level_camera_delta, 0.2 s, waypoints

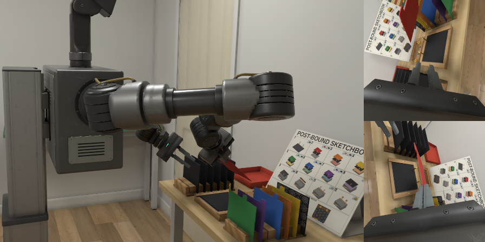R 156 333 1214, 39 58 72, 61 -75 27, 1. L 44 401 1391, 82 54 -20, -57 78 -26, 20. Base. Camera 544, 1 17 99, 100 -3 0

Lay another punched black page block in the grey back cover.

R494514510504499490499 L495488515497500512500 B500500500
